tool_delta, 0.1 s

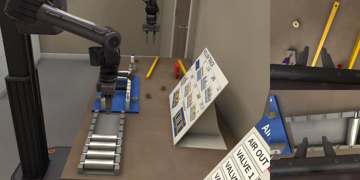R -89 504 920, -1 100 0, -1 0 -100, 37. L 112 428 1702, 0 100 0, 100 0 -1, 32. Base. Camera 573, 1 42 91, 100 -3 0

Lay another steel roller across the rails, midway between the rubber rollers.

R499554503499500500500 L500500500 B500500500
